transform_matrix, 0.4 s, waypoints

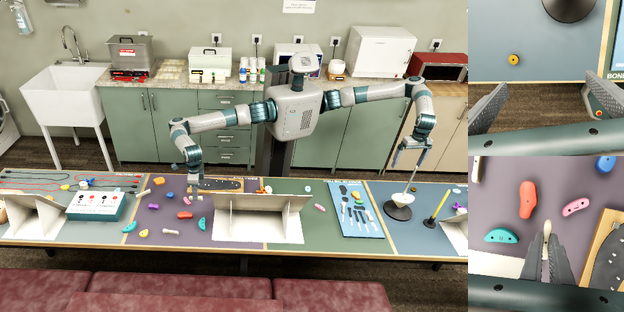R 365 -675 95, 1 -2 -100, -95 33 -1, 10. L 564 398 167, 0 0 -100, -24 -97 0, 128. Base. Camera 1439 -879 1178, -74 28 -61, 34 94 2
right matrix: -0.325 -0.946 0.006 0.365 -0.945 0.325 -0.017 -0.675 0.014 -0.011 -1.000 0.095; gripper: 0.010
left matrix: 0.971 -0.239 0.003 0.564 -0.239 -0.971 0.000 0.398 0.003 -0.001 -1.000 0.167; gripper: 0.128
base: 0.000 0.000 0.000

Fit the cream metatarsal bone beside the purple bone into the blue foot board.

right matrix: 0.214 -0.977 0.003 0.364 -0.977 -0.214 -0.004 -0.558 0.005 -0.002 -1.000 0.105; gripper: 0.000
left matrix: 0.971 -0.239 0.007 0.563 -0.239 -0.971 0.000 0.398 0.006 -0.001 -1.000 0.167
